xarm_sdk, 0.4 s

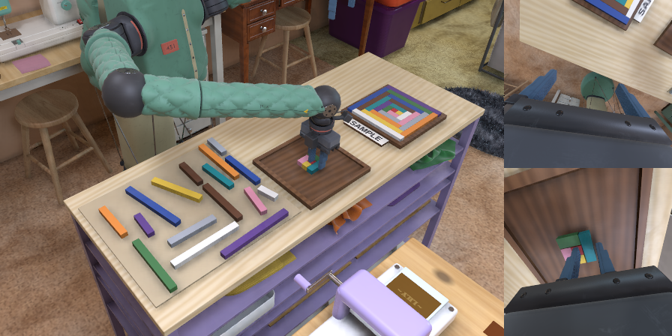R 846 -121 38, 0 0 -100, 98 -18 0, 30. L 629 303 291, 0 0 -100, 0 -100 0, 110. Camera 1384 -1063 983, -47 57 -67, 77 64 0
right.set_servo_cartesian([846.2, -121.2, 38.2, -179.8, -0.1, 79.4])
right.set_gripper_position(232)
left.set_servo_cartesian([629.3, 303.3, 291.1, 179.9, 0.0, 0.1])
left.set_gripper_position(850)

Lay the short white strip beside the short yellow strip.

right.set_servo_cartesian([842.3, -137.9, 75.1, -179.7, 0.1, 67.8])
left.set_servo_cartesian([629.4, 303.3, 291.0, 179.9, 0.0, 0.0])
